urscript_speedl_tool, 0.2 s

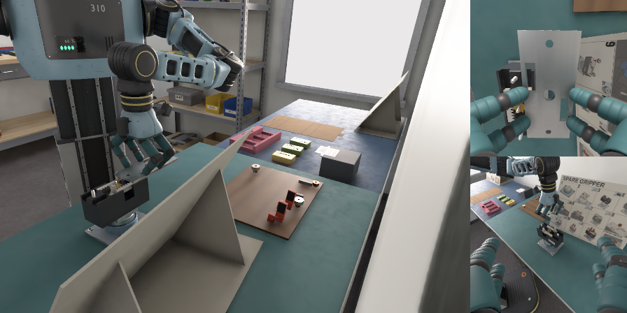R -512 108 508, 85 48 21, 21 6 -98, 112, tips 19 -66 131, 19 66 131, -19 66 131, -19 -66 131. L -181 309 582, 0 100 0, 85 0 -52, 40, tips 19 28 113, 19 -28 114, -19 -28 114, -19 28 114. Base. Camera 460, 2 42 91, 100 -4 0

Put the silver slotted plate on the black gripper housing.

speedl(in_tool([0.000, 0.000, 0.000, 0.00, 0.00, 0.00]), a=5) # right
rq_move(0) # right
set_thumb([0.000, 0.000, 0.000]) # right
set_index([0.000, 0.000, 0.000]) # right
set_middle([0.000, 0.000, 0.000]) # right
set_ring([0.000, 0.000, 0.000]) # right
speedl(in_tool([-0.044, -0.047, 0.009, 0.00, 0.00, 0.00]), a=5) # left
rq_move(197) # left
set_thumb([0.000, 0.000, 0.000]) # left
set_index([0.000, 0.000, 0.000]) # left
set_middle([0.000, 0.000, 0.000]) # left
set_ring([0.000, 0.000, 0.000]) # left
set_base([0.000, 0.000, 0.00])
